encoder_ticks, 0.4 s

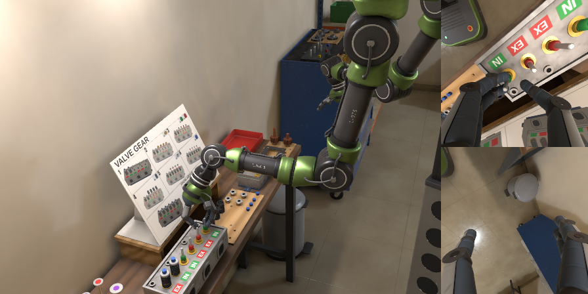R joints 20 21 71 -13 -113 -19, 559 -414 959, 27 -10 -96, 96 -1 27, 126, tips 0 -75 146, 12 74 147, -12 74 147. L joints 29 4 94 -26 -67 -137, 463 483 966, -1 0 -100, 38 93 0, 18, tips 0 18 145, 12 -17 147, -12 -16 146. Torso joints 813. Base. Camera -413 1164 1867, 64 -58 -50, -70 -71 -8
2270,2290,2854,1903,758,1828,126,0,-75,146,12,74,147,-12,74,147,2376,2092,3112,1747,1285,486,18,0,18,145,12,-17,147,-12,-16,146,813,0,0,2048

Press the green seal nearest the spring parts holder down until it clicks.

2268,2292,2850,1903,758,1831,126,0,-75,146,12,74,147,-12,74,147,2385,2102,3059,1745,1331,501,18,0,18,145,12,-17,147,-12,-16,146,813,0,0,2048
